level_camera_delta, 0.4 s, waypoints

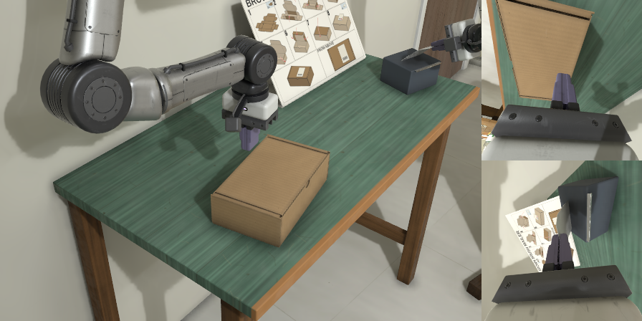R 524 621 1412, -47 47 74, 26 88 -40, 0. L 15 613 940, 0 100 0, -88 0 48, 0. Base. Camera 770, 0 58 82, 100 1 0

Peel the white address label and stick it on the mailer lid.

R435479429505489506499 L500500500500501500501 B500500500
